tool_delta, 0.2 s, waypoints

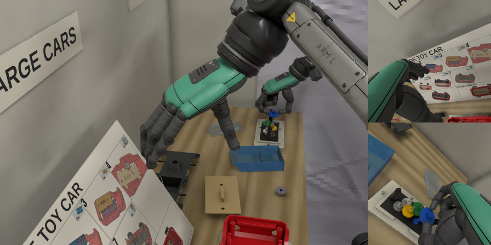R 249 596 1079, -3 100 0, -99 -3 11, 14, tips 17 26 107, 18 66 109, 6 45 66, -10 42 59, -22 41 54. L 3 314 482, 0 100 0, 99 0 15, 96, tips 15 12 123, 21 -106 124, 4 -106 125, -13 -107 122, -28 -104 102. Base. Camera 654, -1 50 87, 100 3 0

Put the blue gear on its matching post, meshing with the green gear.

R500500505500500500486t500502499i501495498m500500500r500500500l500500500 L500500500 B500500500
